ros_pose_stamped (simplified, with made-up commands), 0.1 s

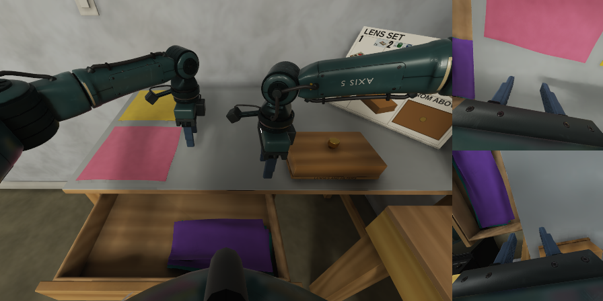R 445 -99 925, -1 0 -100, 100 0 -1, 47. L 569 101 918, -1 1 -100, 100 0 -1, 55. Base. Head 0 43. Camera 112 0 1285, 73 0 -68, 0 -100 0
right_pose: {position: {x: 0.4449, y: -0.0987, z: 0.9250}, orientation: {x: -0.707, y: -0.707, z: 0.004, w: 0.002}}
right_gripper: {position: 0.0469}
left_pose: {position: {x: 0.5688, y: 0.1011, z: 0.9184}, orientation: {x: -0.709, y: -0.706, z: 0.001, w: 0.005}}
left_gripper: {position: 0.0547}
base: {forward: 0.0000, left: 0.0000, turn_left: 0.000}
head: {pan: 0.000, tilt: 0.751}

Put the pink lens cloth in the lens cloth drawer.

right_pose: {position: {x: 0.4829, y: -0.0997, z: 0.9230}, orientation: {x: -0.708, y: -0.707, z: 0.003, w: 0.000}}
left_pose: {position: {x: 0.5688, y: 0.1010, z: 0.9189}, orientation: {x: -0.709, y: -0.706, z: 0.001, w: 0.005}}
base: {forward: -0.0001, left: 0.0001, turn_left: 0.000}
